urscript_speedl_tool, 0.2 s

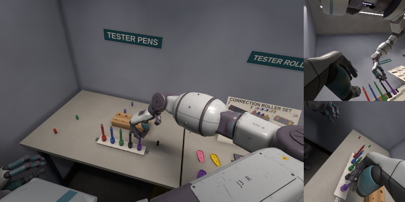R -7 614 515, 11 99 -5, -95 12 29, 1, tips 21 48 153, 34 69 155, 8 69 154. L -418 631 323, 74 26 62, -20 97 -17, 30, tips 22 -33 154, 30 -83 155, 6 -84 154. Base. Camera 1598, 5 60 80, 100 -8 0

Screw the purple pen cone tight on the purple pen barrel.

speedl(in_tool([0.004, -0.002, 0.001, 0.01, 0.13, 1.27]), a=5) # right
rq_move(255) # right
set_thumb([0.000, 0.000, 0.000]) # right
set_index([0.000, 0.000, 0.000]) # right
set_middle([0.000, 0.000, 0.000]) # right
speedl(in_tool([0.000, 0.000, 0.000, 0.00, 0.00, 0.00]), a=5) # left
rq_move(191) # left
set_thumb([0.000, 0.000, 0.000]) # left
set_index([0.000, 0.000, 0.000]) # left
set_middle([0.000, 0.000, 0.000]) # left
set_base([0.000, 0.000, 0.00])
